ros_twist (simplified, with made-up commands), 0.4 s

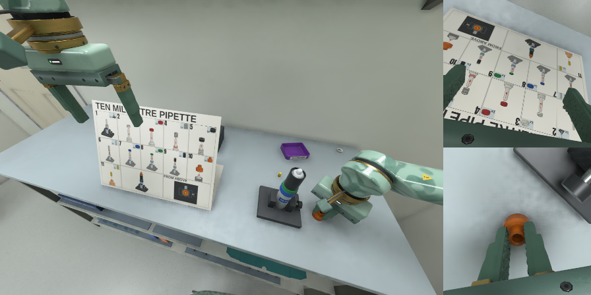R 396 -276 28, 0 0 -100, 71 70 0, 17. L 413 261 320, 0 0 -100, 1 100 0, 110. Base. Camera 185 9 486, 71 7 -70, 10 -99 0

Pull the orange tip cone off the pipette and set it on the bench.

right_twist: {linear: {x: 0.000, y: 0.000, z: -0.001}, angular: {x: 0.00, y: 0.00, z: 0.00}}
right_gripper: {position: 0.034}
left_twist: {linear: {x: 0.000, y: 0.000, z: 0.000}, angular: {x: 0.00, y: 0.00, z: 0.00}}
left_gripper: {position: 0.110}
cmd_vel: {linear: {x: 0.000, y: 0.000}, angular: {z: 0.000}}
